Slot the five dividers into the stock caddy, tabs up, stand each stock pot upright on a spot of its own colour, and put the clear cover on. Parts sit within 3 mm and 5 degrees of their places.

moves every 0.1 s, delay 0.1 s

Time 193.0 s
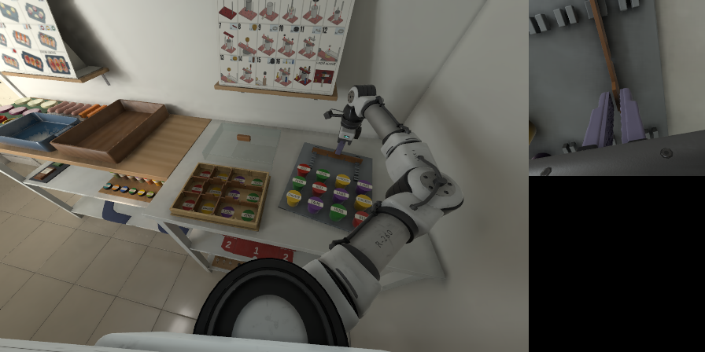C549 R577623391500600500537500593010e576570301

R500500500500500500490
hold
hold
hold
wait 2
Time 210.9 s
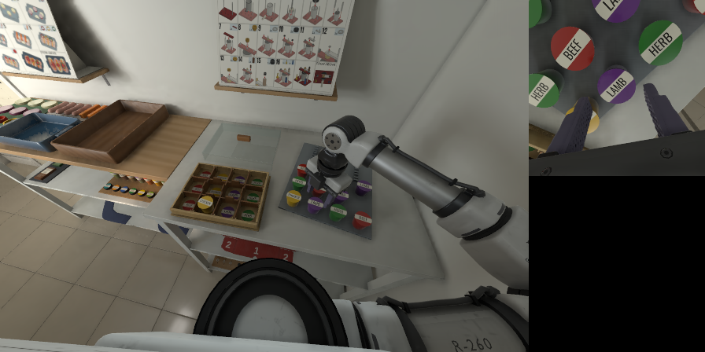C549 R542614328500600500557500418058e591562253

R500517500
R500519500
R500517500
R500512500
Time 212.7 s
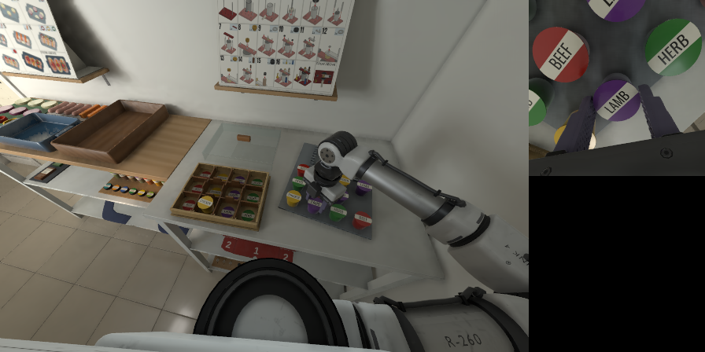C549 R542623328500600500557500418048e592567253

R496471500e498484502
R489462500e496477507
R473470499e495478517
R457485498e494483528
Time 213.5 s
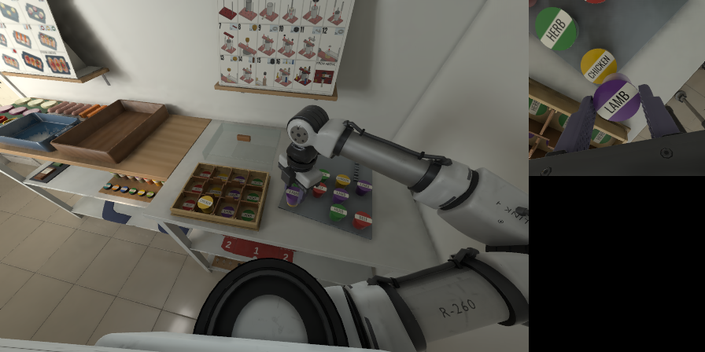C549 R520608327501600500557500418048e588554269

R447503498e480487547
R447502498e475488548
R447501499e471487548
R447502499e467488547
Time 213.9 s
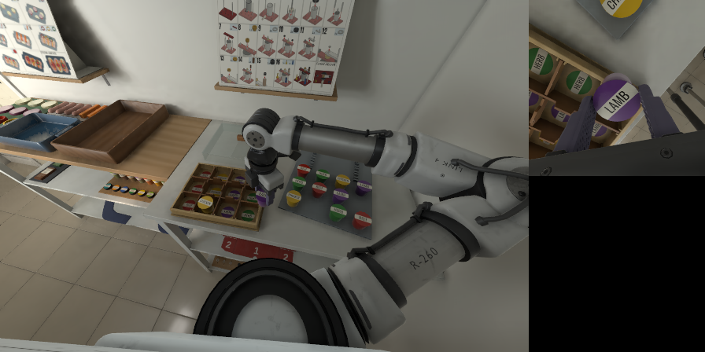C549 R498609326501600500557500418048e579548289

R448502499e463489545
R452502498e464500543
R464501499e475511534
R477500499e484512522
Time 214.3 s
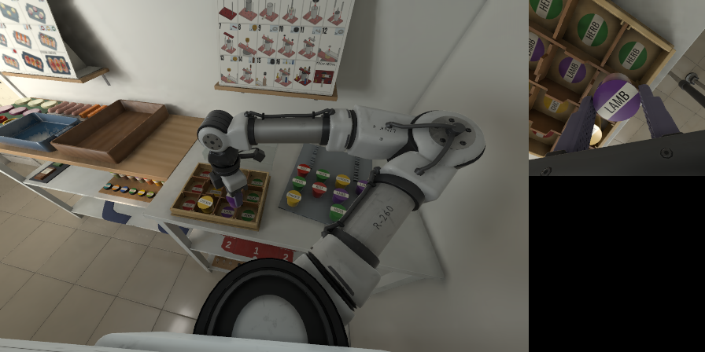C549 R476610326501600500556499417048e564545308

R489500500
hold
R500500500
R501500500500500501500
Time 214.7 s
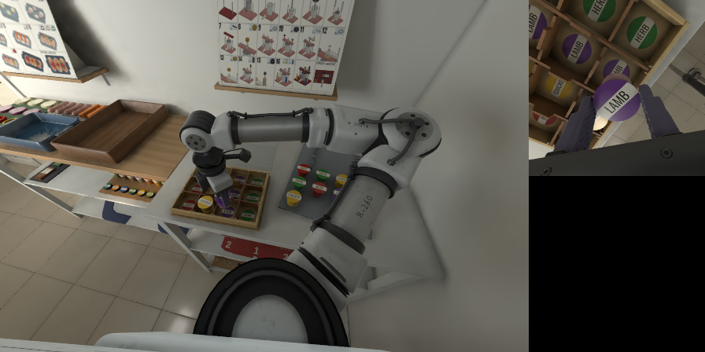C549 R470610325501600500557499418048e559547314

hold
R500499500
R500501500
R500507500
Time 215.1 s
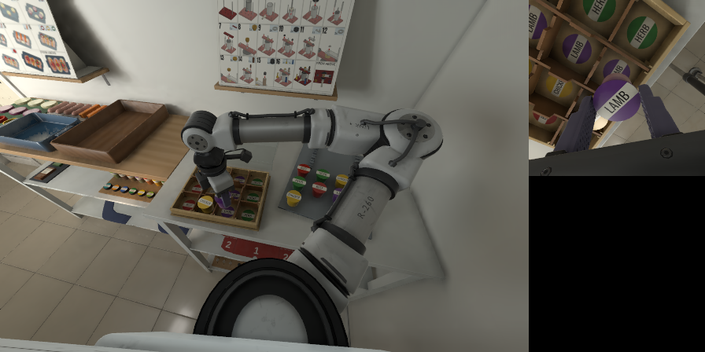C549 R470610325500600500557500418048e559548314

R500515500
R500523500
R500527500
R500523500
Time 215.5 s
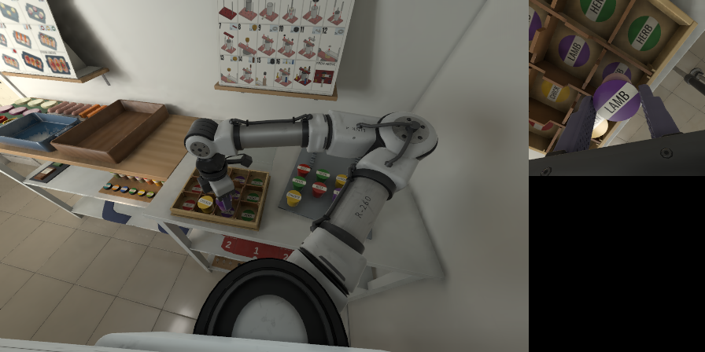C549 R470616325500600500556500417048e559550315

R500516500501500500510
R500508500
hold
hold
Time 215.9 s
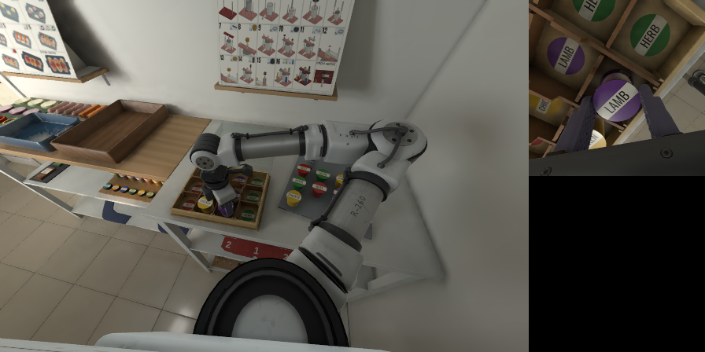C549 R470623325500600500557500418048e559554316

hold
hold
R500499500
R500493500
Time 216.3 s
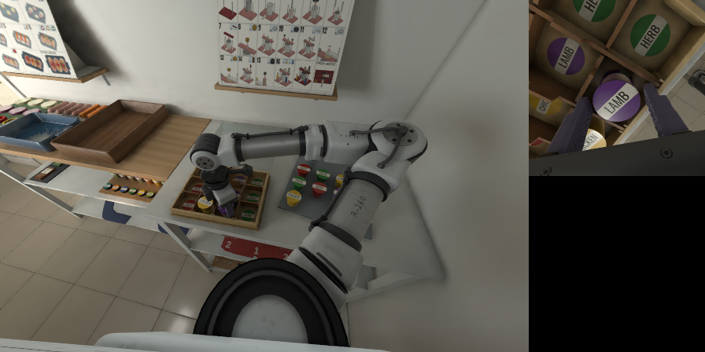C549 R470623325500600500556501417058e559554316

R502485500e501489495
R514478499
R527475498
R541483498
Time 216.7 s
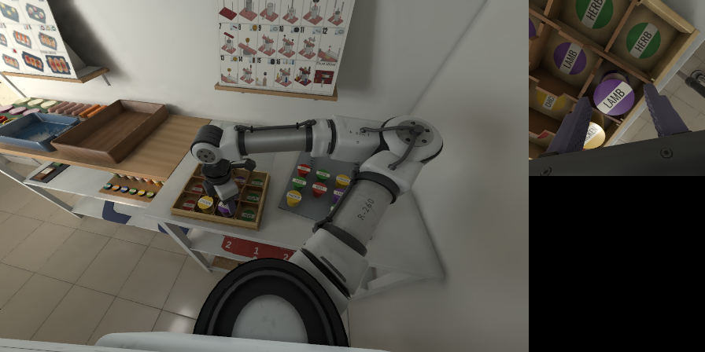C549 R474616325500600501556501417058e561551313

R550494497499500499500
R553500497
R553501497e534511448
R554501497e530511445
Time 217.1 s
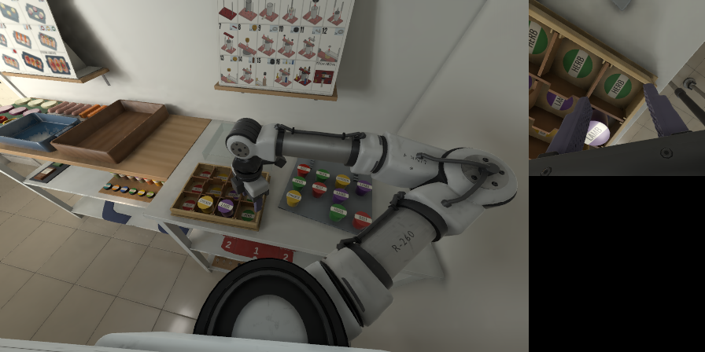C549 R494613324500600500556500417058e577553296

R554500497e525513445
R553500497e520512446
R553500497e515511447
R553500497e512513449
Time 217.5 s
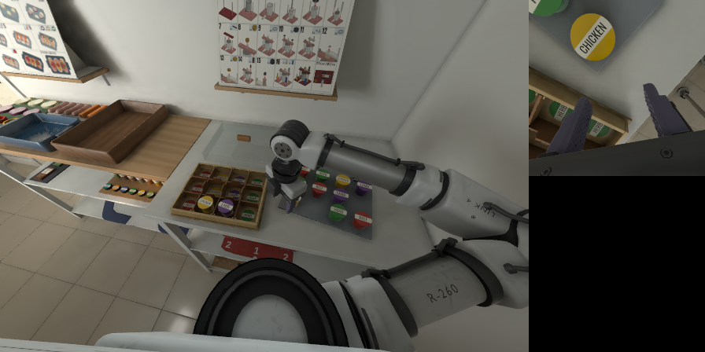C549 R517614323500600500556500417058e588559272

R553500497e508512452
R553500498e504510458
R553500498e502509461
R551500497e500509466
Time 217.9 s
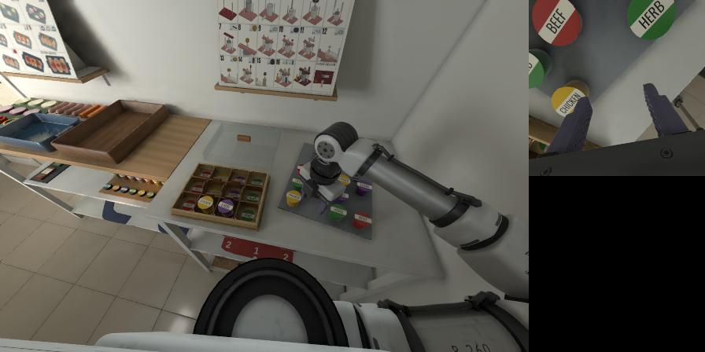C549 R539614322500600500556500417058e592564252

R548500497500500500500e499508470
R536500498e498504482
R523499499
R511500500
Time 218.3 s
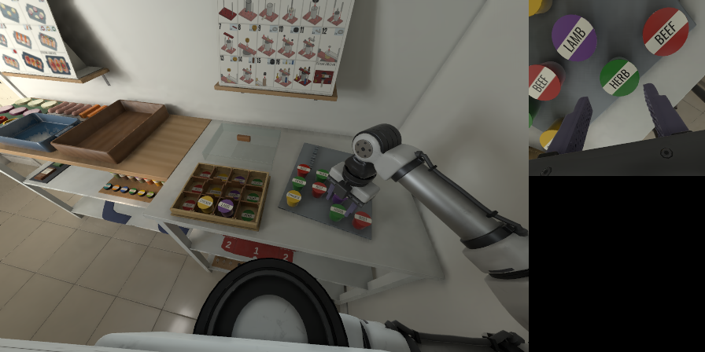C549 R557614321499600500556500417058e592567239

hold
hold
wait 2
R500505500
R500511501
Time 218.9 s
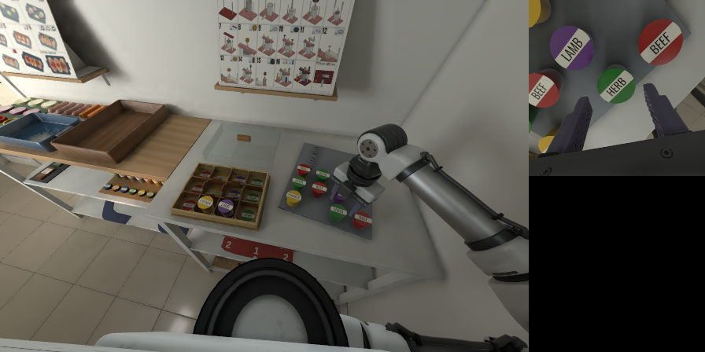C549 R558614321500600500556500417058e592568238

R500516501
R500519500
R500517499
R500512500
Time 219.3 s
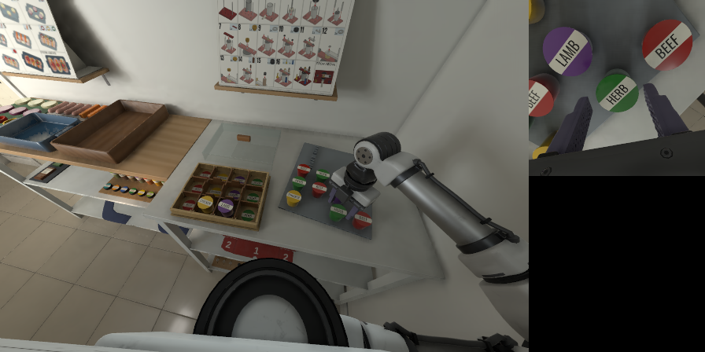C549 R558620321500600500556500417058e592571238

R500506500
hold
R500500500
R500500500500500500488
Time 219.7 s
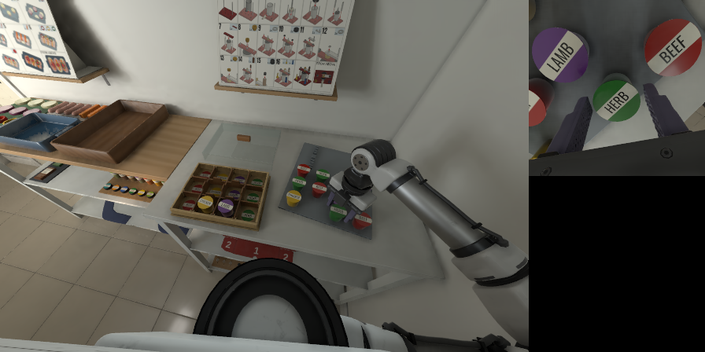C549 R558623321500600500556500417058e592573238

hold
hold
hold
R500499500
R500493500
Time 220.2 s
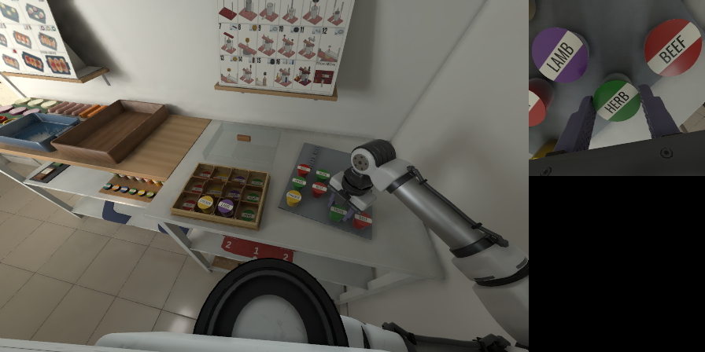C549 R558623321500600500556500417048e592573238

R499484500
R495470500e499480504
R489462500
R473470501
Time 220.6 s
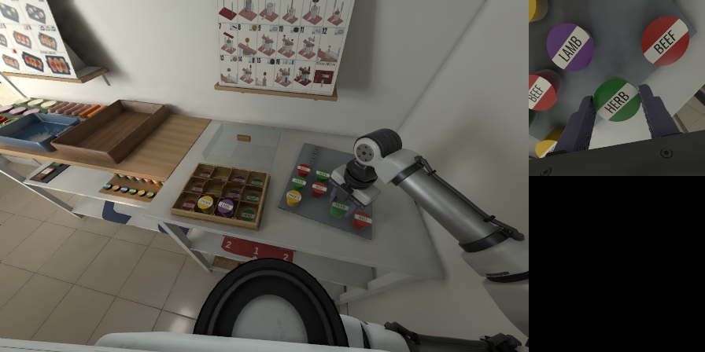C549 R557614321500600500556500417048e592569238

R458485501
R449496501e500488529
R447501501e499487533
R447502501e497488538
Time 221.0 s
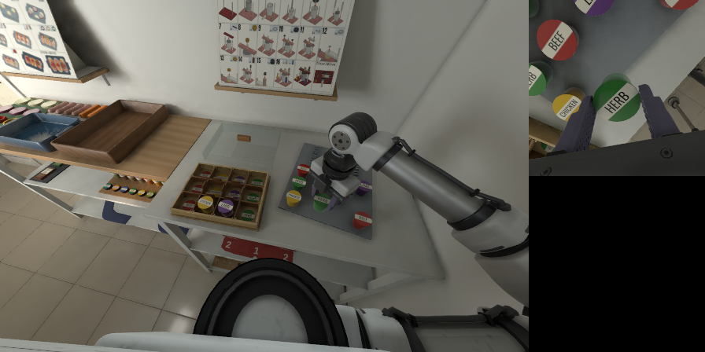C549 R540608321500600500556500417048e592562247

R447503501e495488542
R447503501e492487545
R447502501e488485548
R447502501
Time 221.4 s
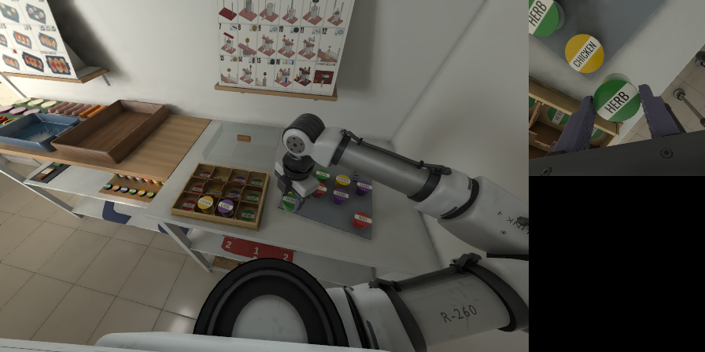C549 R517609322500600500556500417048e589557265

R448502501
R449502501
R453501501
R464501501
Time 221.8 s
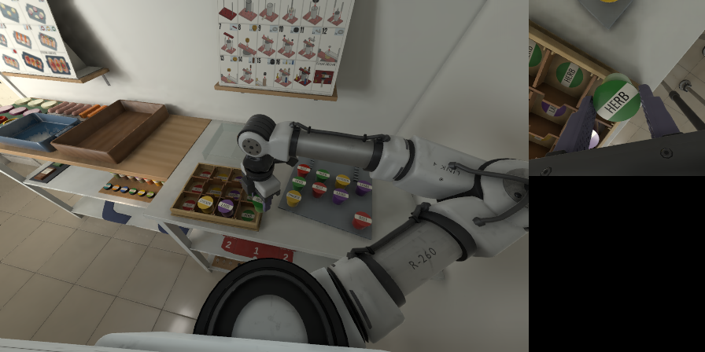C549 R495610322500600500556500417048e581550287

R477501500
R489500500
hold
hold
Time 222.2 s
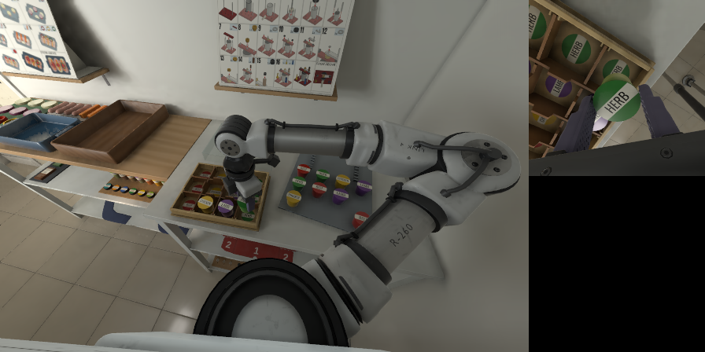C549 R487610322500600500556500417048e574548298

R500500500
R500501500
R500507500
R500515501e499502502
R500523501
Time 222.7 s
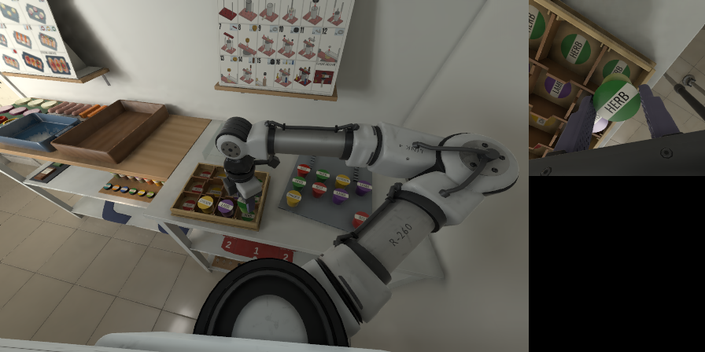C549 R487612322500600500556500417048e574548298

R500526500
R500522500
R500515500500500500510
R500508500
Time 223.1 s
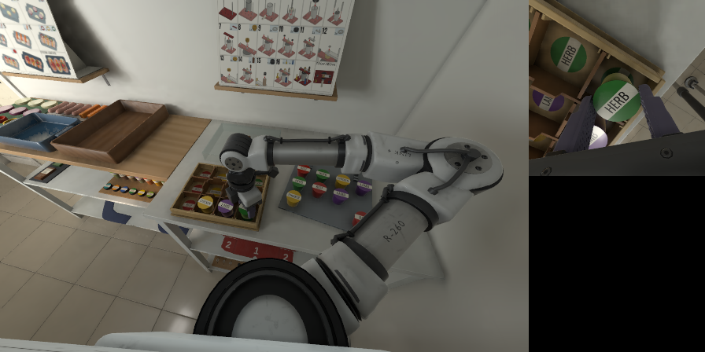C549 R487622322500600500557500418048e573552299

hold
hold
R500498500
R501493500
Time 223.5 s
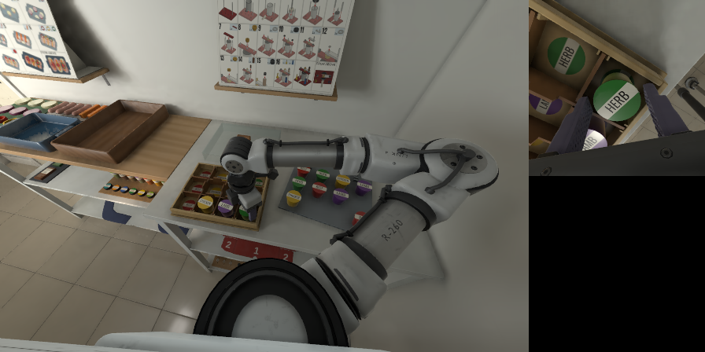C549 R487623322500600500557500418058e573553300

R503485500
R514478499
R527475497
R540483495
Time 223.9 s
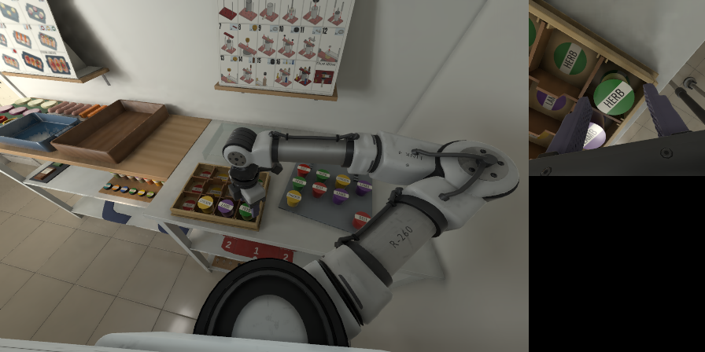C549 R491616322500600500556500417058e575551296

R549494495e526508446
R553500495e524511442
R553500495e520513442
R553500495e515514444
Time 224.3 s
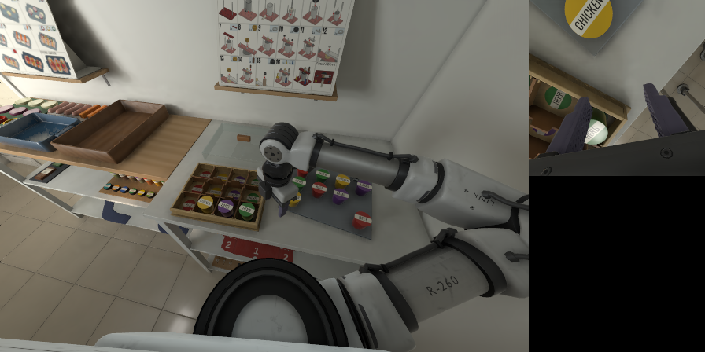C549 R511613320500600500556500417058e586554275

R553500495
R553500495
R553500495
R553500495e500511457
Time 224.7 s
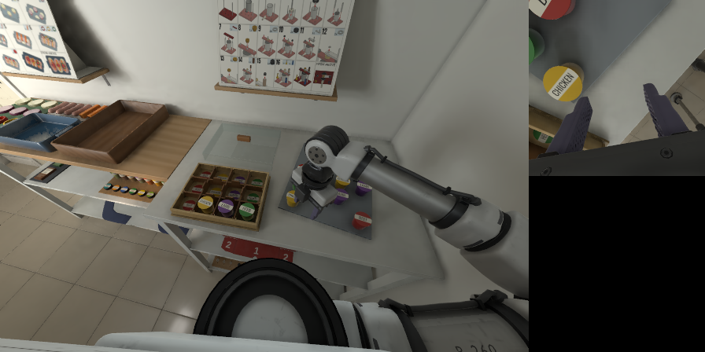C549 R533613318499600500556500417058e591561252

R553500495e498509461
R553500495e496506468
R552500495e496506472
R551500496e496506478
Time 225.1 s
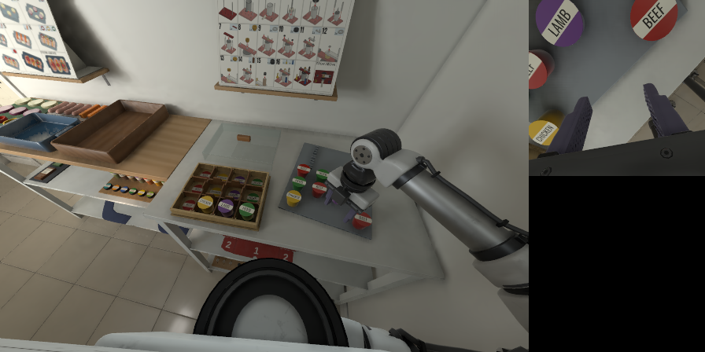C549 R556613316500600500556500417058e591565235

R547499496e497507482
R536499496e497502489
R523500498
R511500499
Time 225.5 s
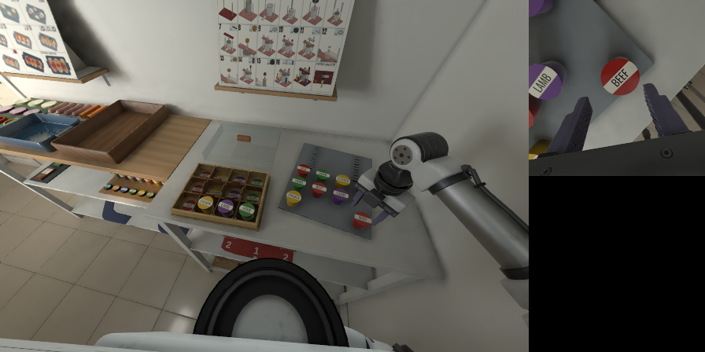C549 R573613314500600500556500417058e589567227

hold
R500500500
hold
hold
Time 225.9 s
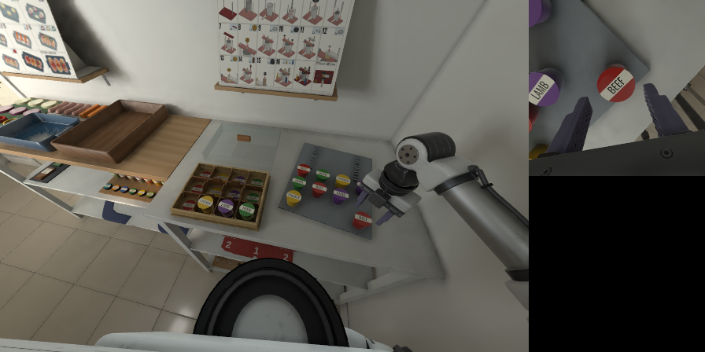C549 R575613314500600500556500417058e589567226

hold
R500506500
R500512500
R500518501
R500519501
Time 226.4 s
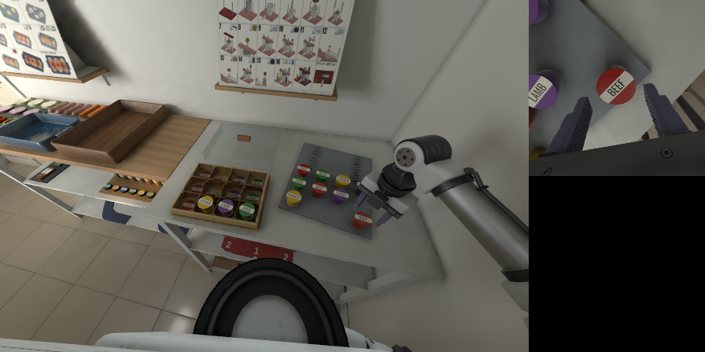C549 R575616314500600500556500417058e589569226

R500517500
R500513499
hold
R500502500
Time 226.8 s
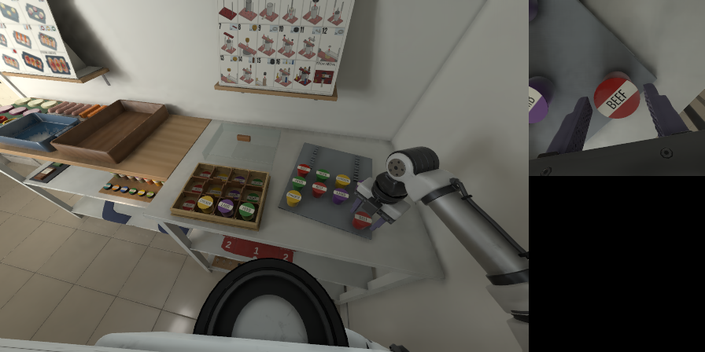C549 R575623314500600500556500417058e589573226

hold
R500500500500500500488
hold
hold
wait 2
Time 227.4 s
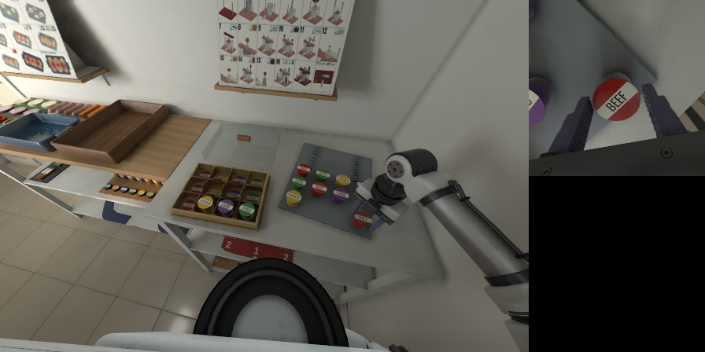C549 R575623314500600500556500417049e589573226

hold
R500495500
R500487500
R497475501e500485501
R490462502e500478507
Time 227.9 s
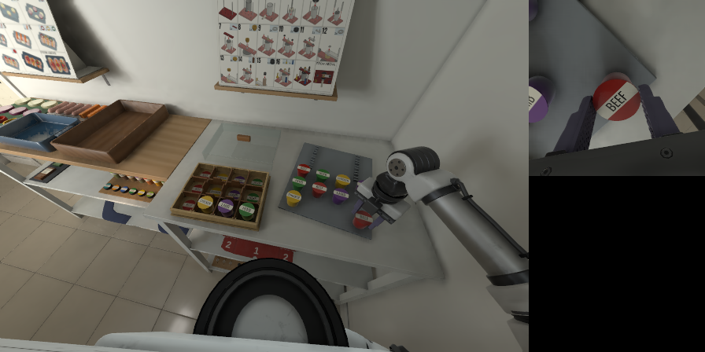C549 R575621314500600500556500417048e589572226

R475464503e500476511
R458480505e502484517
R447494507e504490523
R443499508e504489529
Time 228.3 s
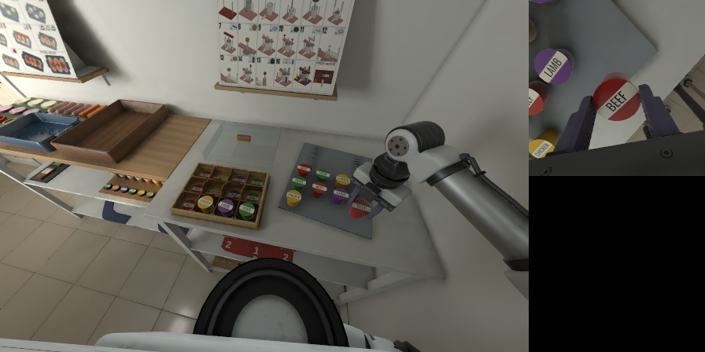C549 R565608316500600500556500417048e590563230

R442501507e503488534
R442502507e502489539
R443502508e500487543
R443501508
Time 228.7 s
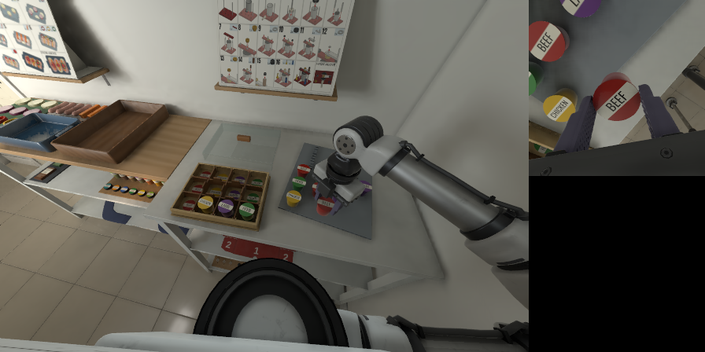C549 R541608319501600500556500417048e591559244

R442501508
R442501507
R443501507
R443501508e478481558
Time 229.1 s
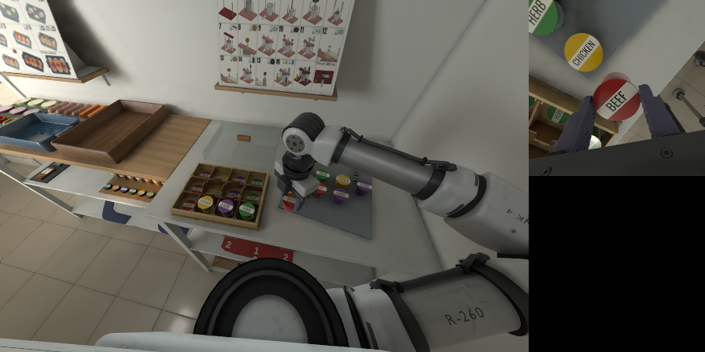C549 R514609322501600500556499417048e586551273

R443501508e472481558
R443500508e467486558
R443500508e465503561
R443501508e461506559
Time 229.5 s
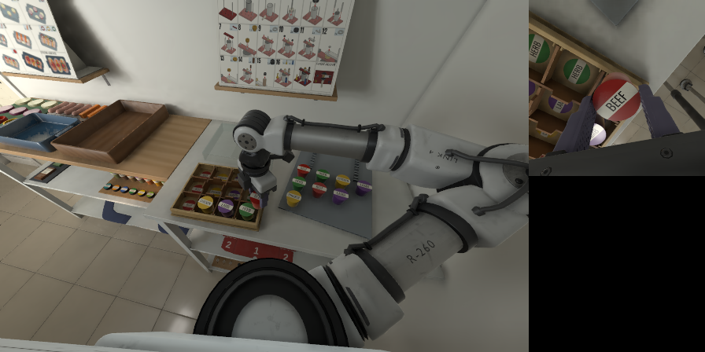C549 R493609325500600499556499417048e576545291

R442501508
R442500508
R443500507
R443501507501500501500
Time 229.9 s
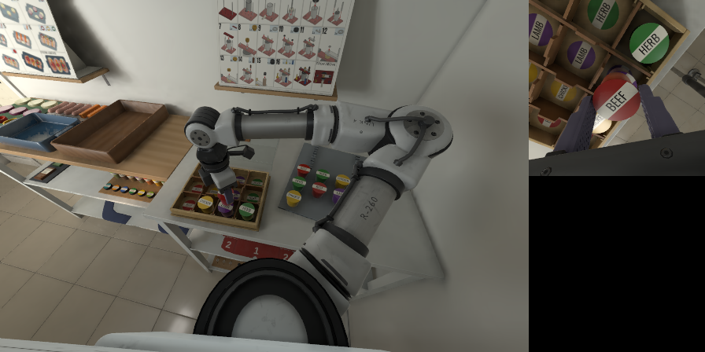C549 R469609328501600499556499417048e557545314

R443500508e448494529
R445500508
R453500506
R467500504
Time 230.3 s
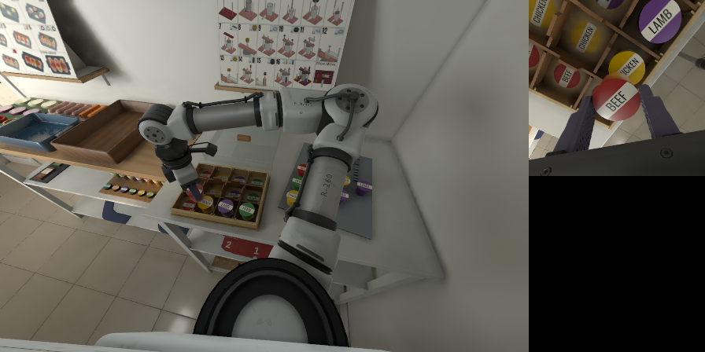C549 R445610331500600500556500417048e535543327

R482500503
R493500502
hold
R500500500
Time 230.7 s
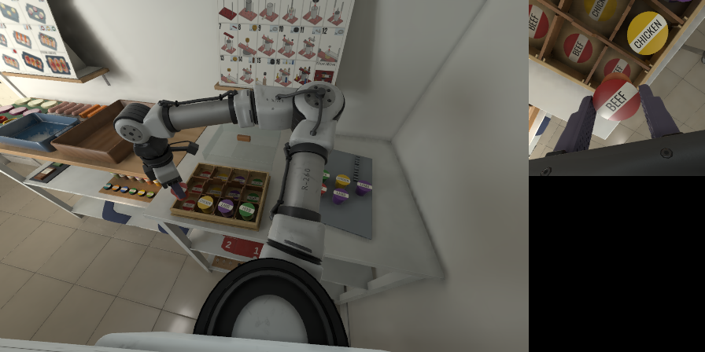C549 R435610332500600500556500417048e525544331

hold
R500503499
R501511499
R501520499
R501527500e499510504
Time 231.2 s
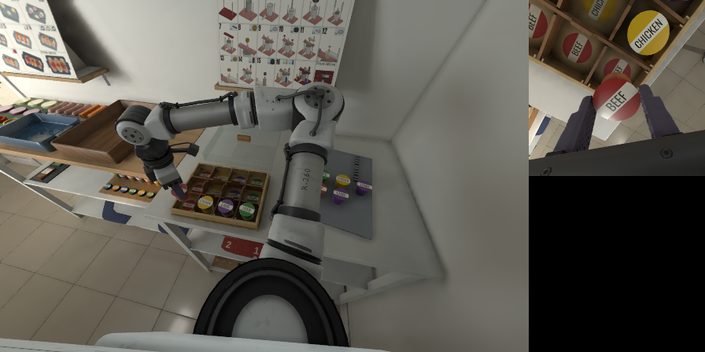C549 R435612332500600500556500417048e525545331

R500527500e498507503
R500521500e498507503
R500512500500500500510
R500505500
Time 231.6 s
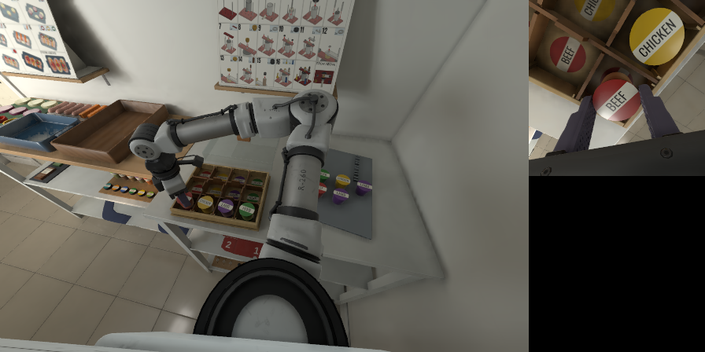C549 R436622331500600500557500418048e524548333

hold
hold
R500496500
R501489500
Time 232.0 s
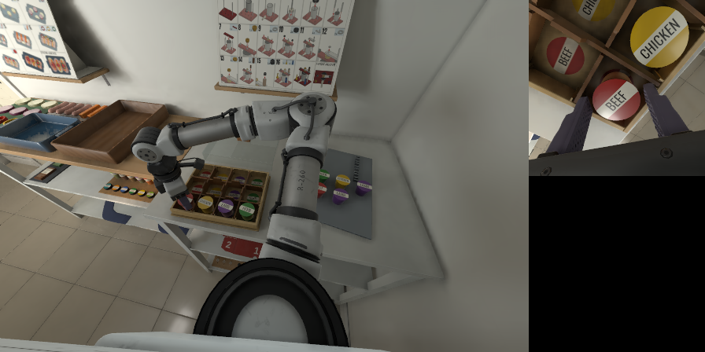C549 R435624331500600500556500417058e524549333

R508480500
R520473500
R534476501
R546488502e544492478
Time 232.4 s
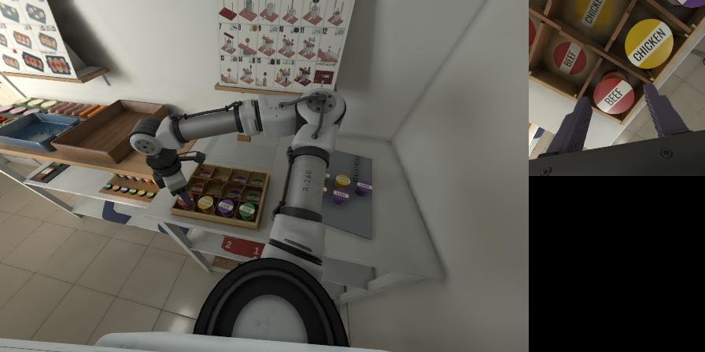C549 R439616331500600500556500417058e529546331

R552498502
R554501501
R554501501
R554500502
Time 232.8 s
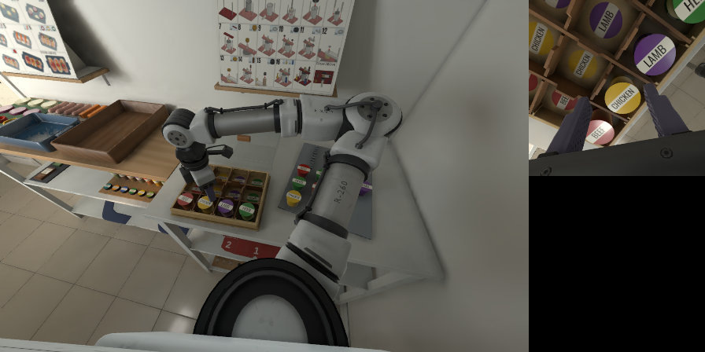C549 R460613332499600500556500417058e549545321

R554500502e542504462
R554500501
R554500501
R554500502
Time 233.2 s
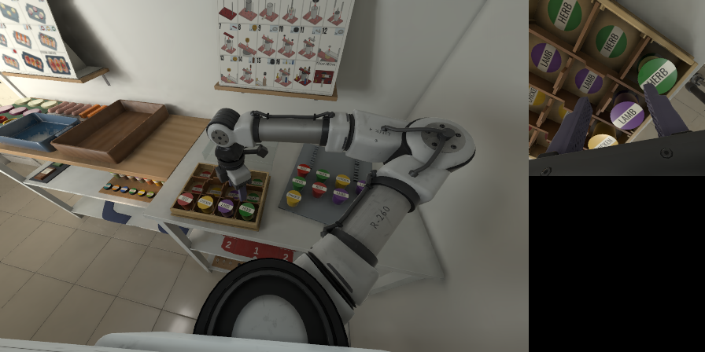C549 R483613333499600500556501417058e568548305

R554500502e528508456
R554500502e525505454
R553500501
R551500501
